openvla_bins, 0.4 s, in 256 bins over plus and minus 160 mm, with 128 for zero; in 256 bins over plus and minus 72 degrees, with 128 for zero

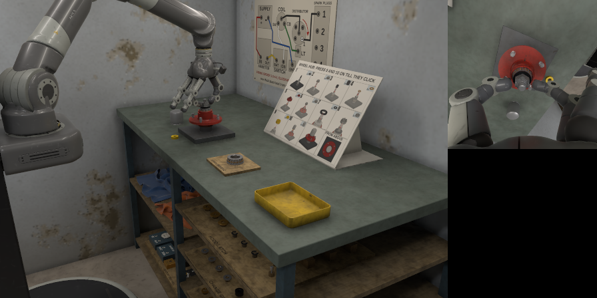R -70 -165 1506, 1 94 34, -70 25 -66, 37, tips 0 -31 158, 30 124 157, 0 29 160, -30 124 157. Base. Camera 484, -1 -94 -35

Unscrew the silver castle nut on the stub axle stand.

128 128 128 128 128 128 45 128 132 128 128 128 128 128 124 128 128 128 128 128 128 128
